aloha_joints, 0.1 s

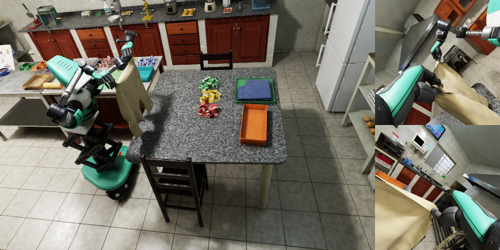R joints 159 42 -92 103 73 -101 69, 498 -174 1311, 46 -18 -87, 82 -30 49, 0, tips 27 51 119, 16 61 125, 4 51 121, -12 53 122, -28 55 109. L joints 117 37 -43 67 127 -91 -41, 501 129 1316, 19 -50 -85, 9 87 -49, 0, tips 10 -50 120, 23 -55 125, 3 -60 127, -13 -52 122, -23 -56 109. Torso joints 174. Base. Camera 1229 -1380 2109, -18 71 -68, 98 13 -13
[2.048, 0.646, -0.757, 1.168, 2.209, -1.592, -0.716, 0.00, 0.010, -0.050, 0.120, 0.023, -0.055, 0.125, 0.003, -0.060, 0.127, -0.013, -0.052, 0.122, -0.023, -0.056, 0.109, 2.770, 0.734, -1.598, 1.793, 1.270, -1.758, 1.206, 0.00, 0.027, 0.051, 0.119, 0.016, 0.061, 0.125, 0.004, 0.051, 0.121, -0.012, 0.053, 0.122, -0.028, 0.055, 0.109, 0.174, 0.000, 0.000, 0.000]

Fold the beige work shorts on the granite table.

[2.045, 0.651, -0.757, 1.172, 2.206, -1.588, -0.715, 0.00, 0.020, -0.075, 0.105, 0.019, -0.036, 0.116, 0.004, -0.046, 0.120, -0.012, -0.051, 0.122, -0.027, -0.052, 0.109, 2.768, 0.731, -1.600, 1.789, 1.268, -1.759, 1.208, 0.00, 0.021, 0.073, 0.105, 0.020, 0.039, 0.116, 0.005, 0.050, 0.121, -0.012, 0.053, 0.122, -0.028, 0.055, 0.109, 0.174, 0.000, 0.000, 0.000]
